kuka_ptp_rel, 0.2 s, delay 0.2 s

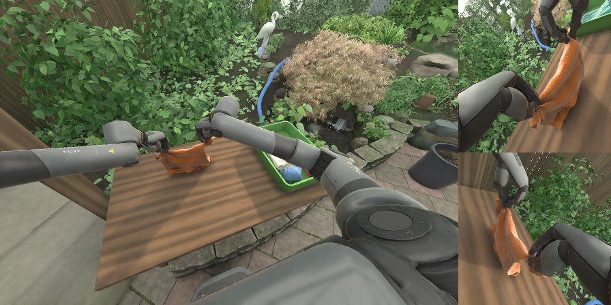R joints 43 44 -42 104 48 -64 21, 636 -94 216, 5 0 -100, 83 56 5, 1, tips 18 42 122, 25 60 124, 6 59 124, -13 54 121. L joints 90 58 -109 101 57 -25 53, 652 92 193, 6 0 -100, -83 56 -5, 0, tips 16 -49 120, 24 -55 124, 6 -56 123, -13 -52 121. Torso joints 707. Base. Camera 125 -26 681, 64 -23 -73, -33 -94 0

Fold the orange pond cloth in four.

R: PTP_REL {A1 -2.20, A2 1.21, A3 0.11, A4 2.78, A5 0.10, A6 -0.11, A7 0.16}
R: GRIP(0.0)
L: PTP_REL {A1 -0.93, A2 1.15, A3 0.11, A4 2.65, A5 -1.97, A6 -0.96, A7 0.78}
